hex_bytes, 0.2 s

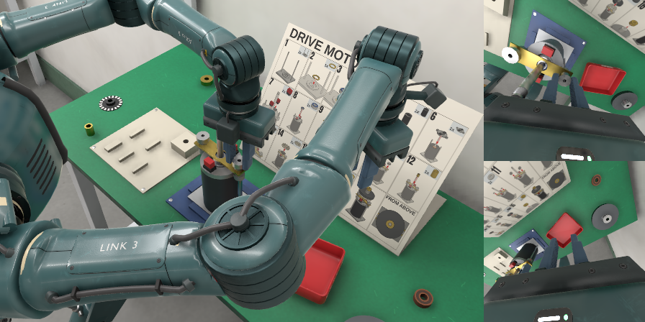R 177 541 489, -1 100 -1, 45 0 -89, 26. L -5 614 588, 0 100 0, 87 1 -50, 23. Base. Camera 1587, 0 73 69, 100 0 0

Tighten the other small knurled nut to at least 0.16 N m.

800800800800800800C3E8008008007FF805D6BFFF800800800
